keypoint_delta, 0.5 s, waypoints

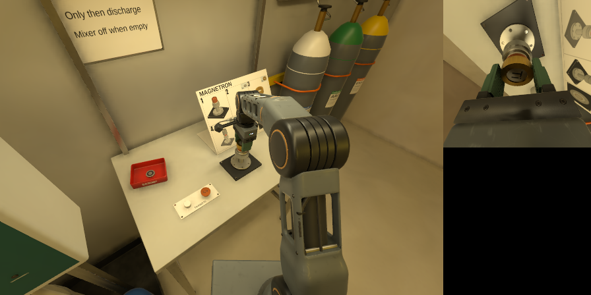R 86 504 538, 0 100 0, -37 0 93, 50. Base. Head 1 44. Camera 637, 0 70 71, 100 0 0

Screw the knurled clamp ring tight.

R500500500466500505533500496 B500500500
